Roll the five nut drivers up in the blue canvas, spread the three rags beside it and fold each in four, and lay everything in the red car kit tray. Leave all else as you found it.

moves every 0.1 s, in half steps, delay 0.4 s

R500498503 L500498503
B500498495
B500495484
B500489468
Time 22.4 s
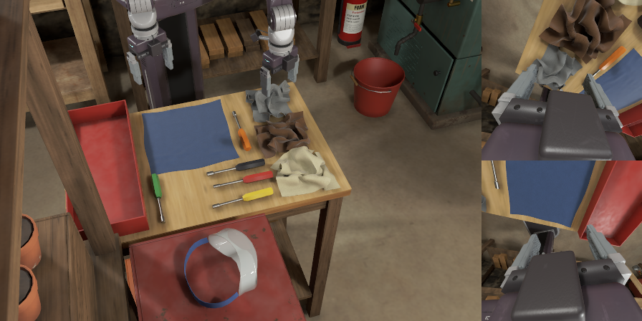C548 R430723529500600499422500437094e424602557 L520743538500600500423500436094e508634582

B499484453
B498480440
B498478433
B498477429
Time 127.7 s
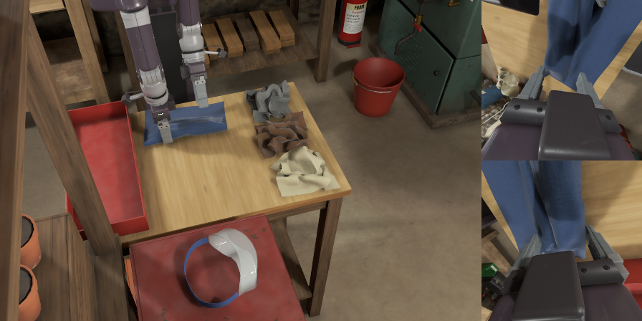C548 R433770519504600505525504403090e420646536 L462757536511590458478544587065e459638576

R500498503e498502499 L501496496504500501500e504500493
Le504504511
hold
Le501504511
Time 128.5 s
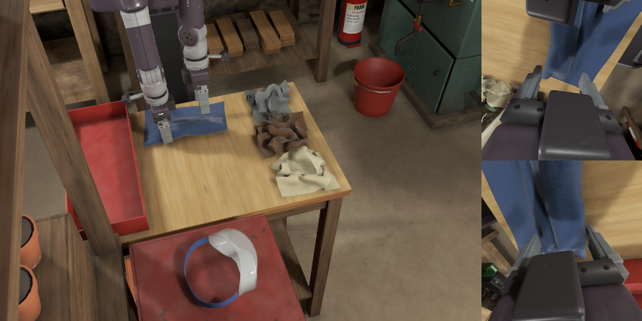C548 R433770519504600505525504403090e420646536 L462754531505598481475519595075e462632562

L500494497504500501500e505504510
Re501504498 L501494493510500503500e506498481
L501498496512500502500e502500476
hold
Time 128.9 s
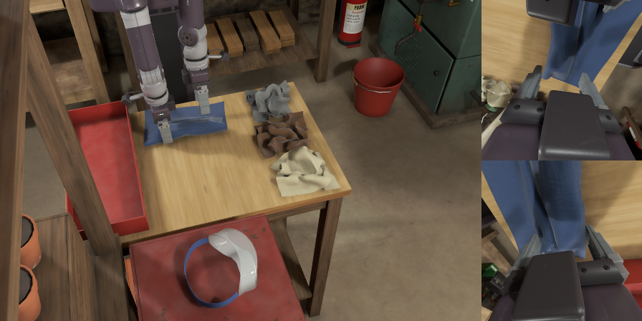C548 R433770519504600505525504403090e420646536 L462754531505598481475519595075e462632562

L499498502
hold
hold
hold
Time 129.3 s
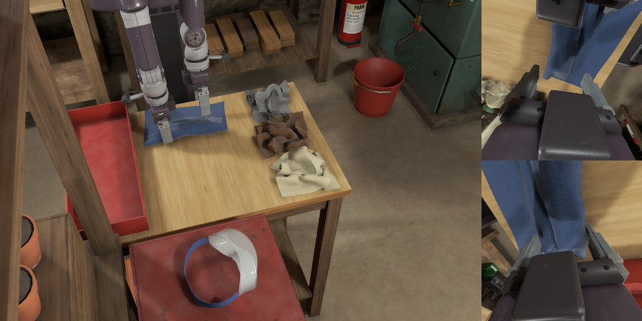C548 R433770519504600505525504403090e420646536 L463754530504599485475515596085e463631559

R499492502498500499500
R499484502497498497500
R500476503494498492500
R502470501491500489500
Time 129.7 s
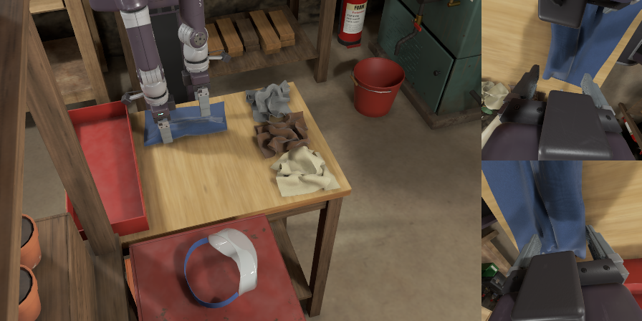C548 R433770519504600505525504403090e420646536 L463754530504599486475514596085e463631559

R498462499491500492500
R498456499493500496500
R499456502496500499500
R500462503496498499500
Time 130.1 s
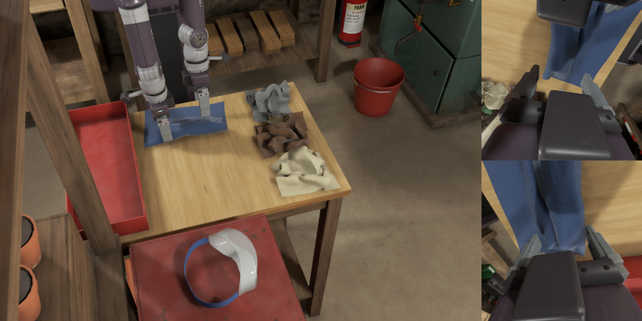C548 R433767519507600503526501403090e420643536 L463754529504599487475514596085e463631559

R500478503
R499492504500500500500
hold
R499500502
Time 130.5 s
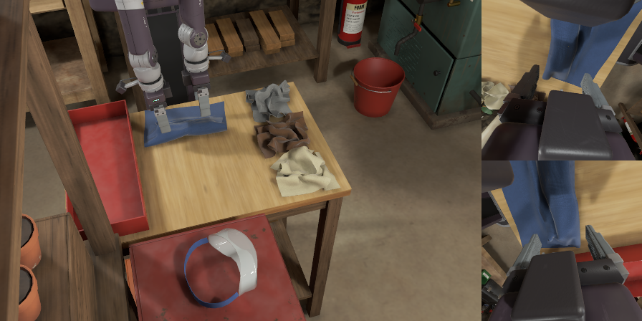C548 R433758519510599497525495403090e418634538 L463754529504599487475514596085e463631559

hold
hold
hold
hold
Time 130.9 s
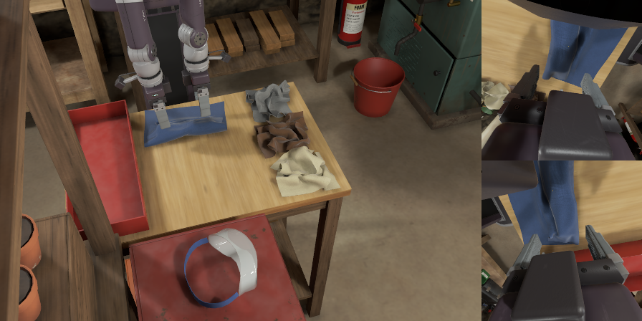C548 R433755519510599496526494404090e418632539 L463754529504599486475514596085e463631559

R499498504
hold
R497498503
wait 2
R500498503
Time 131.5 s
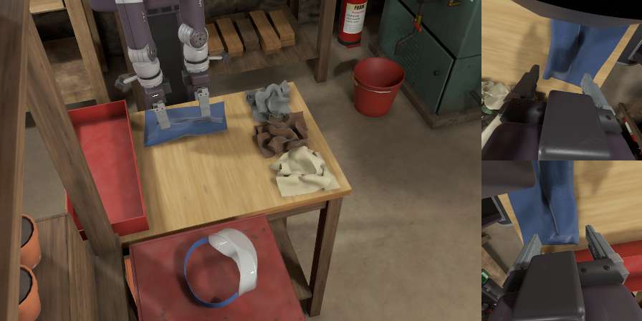C548 R433755519510599497526494404090e418632539 L463754529504599486475514596085e463631559

hold
R501498498498500499500
R502498494497500497500
R505498491494500498500
R507498485494502498500
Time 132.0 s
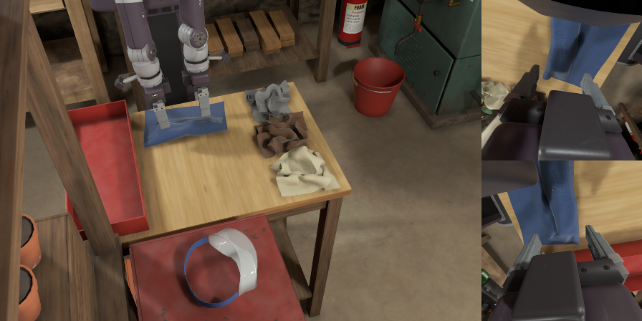C548 R433755519510599497526494404090e417632539 L463754529504599486475514596085e463631559

R507498480491502498500
R505496475488500498500
R504496474487500500500
R500496472486502501500
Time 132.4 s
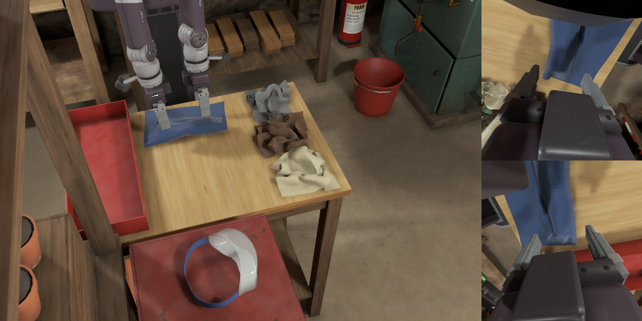C548 R434755517512599494526491404090e417632539 L463754529504599486475514596085e463631559

R495496472487502502500
R489496473488502505500
R484498479491504508500
R482498485494504510500
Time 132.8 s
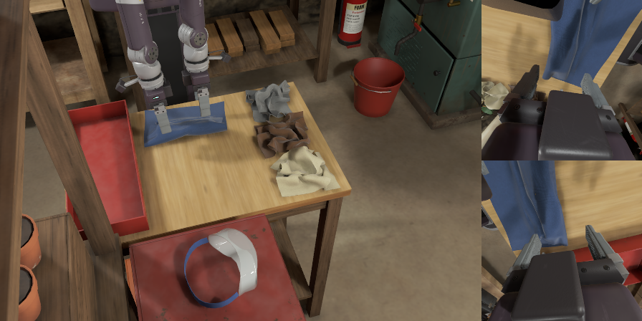C548 R435755511512598486525484404090e418632539 L463754529504599486475514596085e463631559

R481498492498504512500e499506504
R482500500502502513500e499506507
R483504511508502512500e497508503
R487500518511502509500
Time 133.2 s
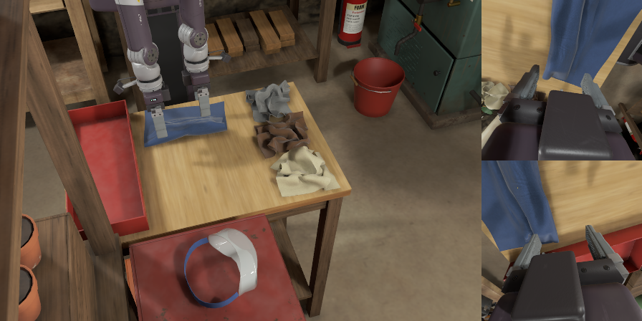C548 R432754506508597478523477405090e417633539 L463754529504599486475514596085e463631559

R493502523513500503500
R500504528514500502500
R505504528514500499500
R511502527514498496500
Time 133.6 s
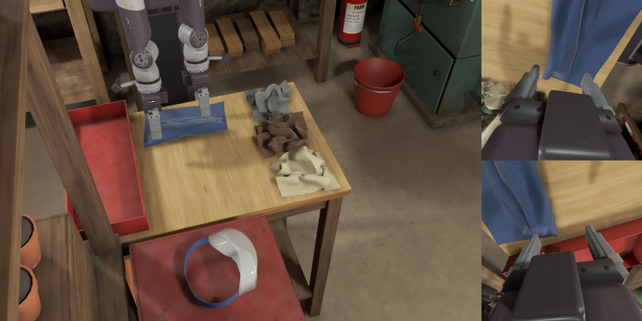C548 R429755506499598481523482404090e418633539 L463754529504599486475514596085e463631559

R515500526514498493500
R518500523512498492500
R517500520509498492500
R514498514506498492500
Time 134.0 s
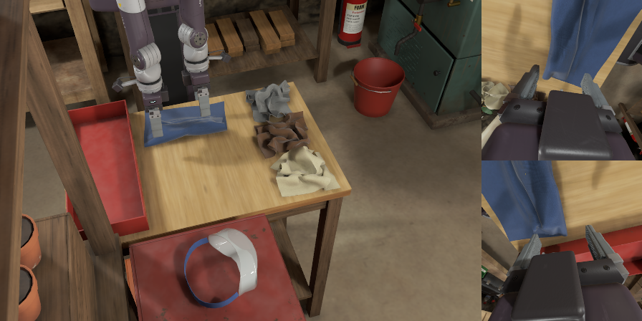C548 R429756511498600492523492403090e418634539 L463754529504599486475514596085e463631559

R512498510504500493500
R508498506502500494500
hold
hold
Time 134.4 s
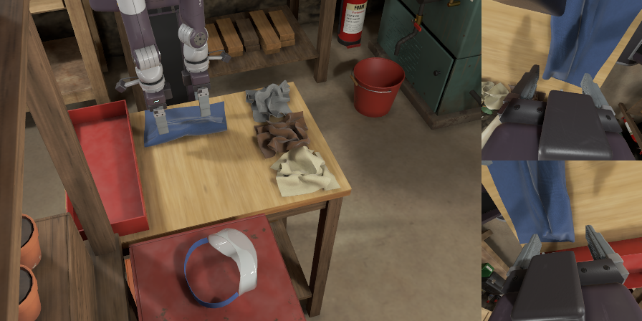C548 R433756516504600500525499403090e418634539 L463754529504599486475514596085e463631559

R499502502500500500494 L498502496503500503496
R499504502 L500508494506500505500
R500504500 L501510498
hold
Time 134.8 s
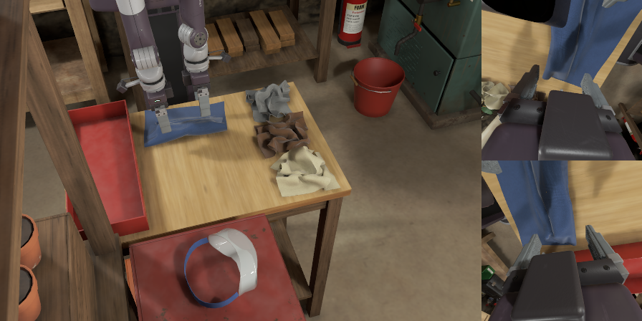C548 R434756516507600502525500403090e418634538 L463754529504599486475514596085e463631559

Re500500500 L499498502e502504507
Le502504510
R500498503500500500497e500502500 Le502506513
R499500502500500500494e503502500 L499498502500500500497e504506514
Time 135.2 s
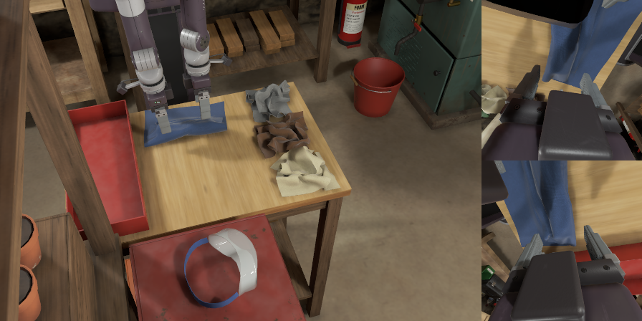C548 R434757516507600502525500403084e418635538 L463755528501599489475511596081e464632554

R499504502500500500495 L500506497503500503500
R499510502500500500494 L501516493508502506496
R500514500500500500494 L501520493509502508500
R499514502 L500520494506500508500
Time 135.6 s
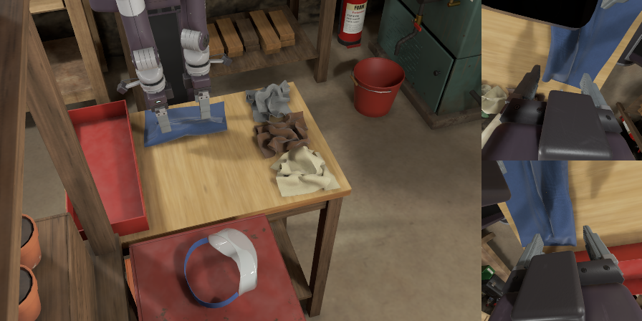C548 R434757516507600502525500403078e418635538 L462755528501599489475511596080e464632556

R500516503 L498520499503500505500
R500516503499500502500 L498520499502500504500
R497518503 L500522500
R499520502 L502522501502500501500
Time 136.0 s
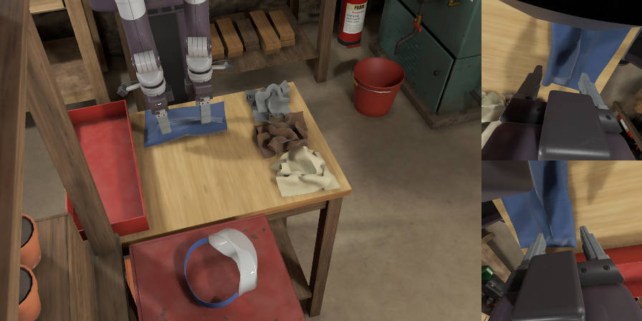C548 R434759516507600502525500403070e418637537 L463759527497600495475504597074e466636555

R500522500 L500524503
R500522503 L500522500502500501500
R499520504 L499520502
R499518502 L499518502502500501500
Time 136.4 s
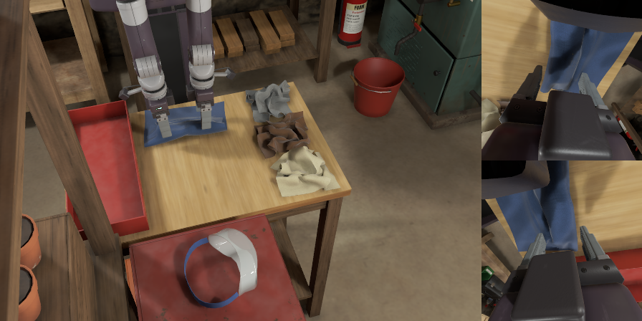C548 R434764516506600502525500403070e419640537 L463764526494600496475502597074e467641553

R499514502 L500514503
R499510502 L500508500
L500504503
R500500503
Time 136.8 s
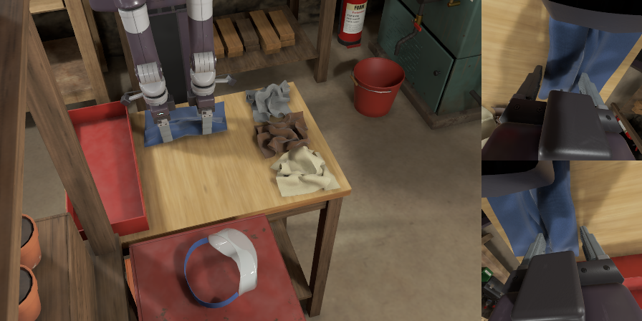C548 R434768516506600502525500403070e420645536 L463769526494600498475500597074e467646552

hold
L499498502
hold
hold
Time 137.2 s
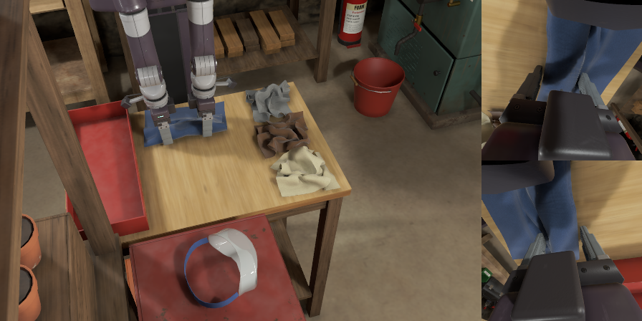C548 R434771516506600502525500403070e420647535 L463771526493600498475500597074e468648551

R499498502500500500497 L499498502500500500497
hold
R500498500 L502498501500500500497
hold
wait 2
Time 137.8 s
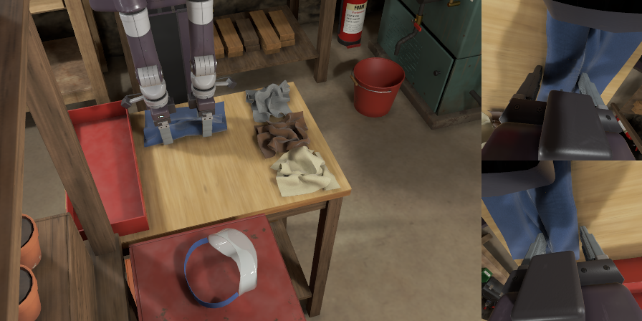C548 R434770516506600502525500403067e420647535 L462771526493600498475500597071e467648551

R500500503500500500497 L499498502500500500497
hold
R499498502 L499500502499500502497
R499498502500500500497
